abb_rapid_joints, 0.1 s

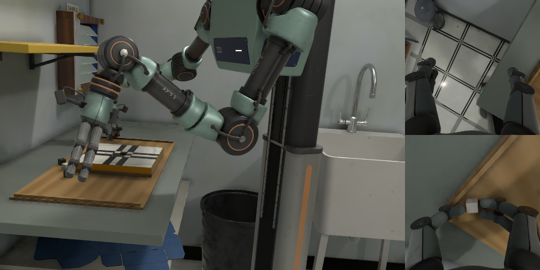R joints 0 55 69 57 -78 -131, 384 -618 23, 0 0 -100, -39 92 0, 25, tips 0 -22 130, 12 20 130, -12 20 130. L joints 16 -7 110 -17 -104 83, 546 243 175, 36 16 -92, 3 -99 -16, 126, tips 0 75 145, 12 -74 147, -12 -74 147. Torso joints 797. Base. Camera 562 973 410, -35 -91 -22, -94 34 6
T_ROB_R: MoveAbsJ [-0.1,54.8,68.6,56.6,-77.7,-131.0], vmax, fine, tool0;
T_ROB_R: g_MoveTo 24.6;
T_ROB_R: Set_thumb [0.0,-21.8,130.0];
T_ROB_R: Set_index [11.5,19.8,130.3];
T_ROB_R: Set_middle [-11.5,20.0,130.3];
T_ROB_L: MoveAbsJ [16.2,-7.3,110.1,-16.8,-104.2,83.4], vmax, fine, tool0;
T_ROB_L: g_MoveTo 126.1;
T_ROB_L: Set_thumb [0.0,75.1,145.4];
T_ROB_L: Set_index [11.5,-74.1,146.5];
T_ROB_L: Set_middle [-11.5,-74.1,146.5];
Set_torso [797.2];
Set_base [0.0,0.0,0.0];

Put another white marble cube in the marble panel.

T_ROB_R: MoveAbsJ [-0.1,54.8,68.5,56.5,-77.6,-131.1], vmax, fine, tool0;
T_ROB_R: g_MoveTo 22.5;
T_ROB_R: Set_thumb [0.0,-19.2,129.5];
T_ROB_R: Set_index [11.5,17.9,130.3];
T_ROB_R: Set_middle [-11.5,18.1,130.3];
